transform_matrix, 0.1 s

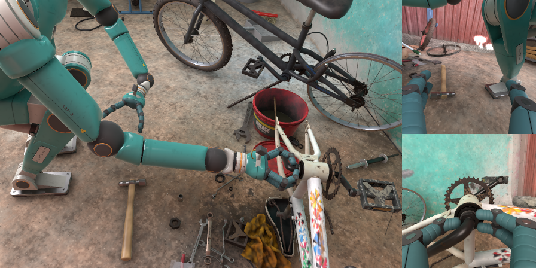R 823 -372 340, 97 -25 1, -25 -96 -8, 23, tips 0 -21 129, 12 18 131, -12 20 131. L 320 27 194, -41 -90 -13, -91 39 13, 126, tips 0 75 145, 12 -74 147, -12 -74 147. Camera 431 -850 1002, 15 69 -71, 99 -16 6
right matrix: -0.028 -0.253 0.967 0.823 -0.071 -0.964 -0.254 -0.372 0.997 -0.076 0.009 0.340; gripper: 0.023; thumb: 0.000 -0.021 0.129; index: 0.012 0.018 0.131; middle: -0.012 0.020 0.131
left matrix: 0.072 -0.910 -0.408 0.320 -0.169 0.392 -0.904 0.027 0.983 0.135 -0.126 0.194; gripper: 0.126; thumb: 0.000 0.075 0.145; index: 0.012 -0.074 0.147; middle: -0.012 -0.074 0.147

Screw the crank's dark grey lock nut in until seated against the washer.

right matrix: -0.058 -0.249 0.967 0.823 -0.186 -0.949 -0.256 -0.372 0.981 -0.195 0.009 0.340; gripper: 0.030; thumb: 0.000 -0.025 0.129; index: 0.012 0.023 0.131; middle: -0.012 0.024 0.131
